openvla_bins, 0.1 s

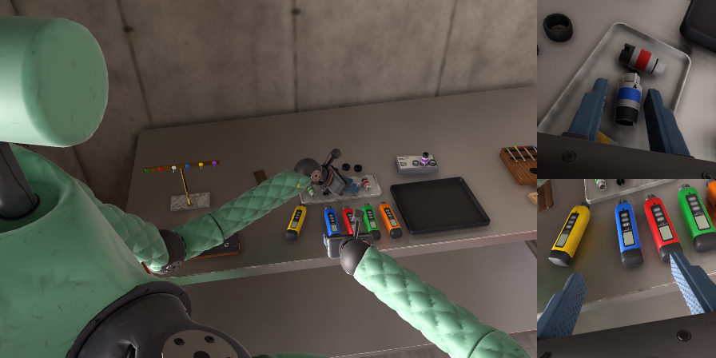R 202 156 1272, -3 -12 99, 100 -9 2, 79. L 283 21 1570, 77 20 60, 39 59 -71, 35. Camera 1085, -6 -75 -66

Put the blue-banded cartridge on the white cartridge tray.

128 128 128 128 128 128 184 127 127 128 128 128 128 82
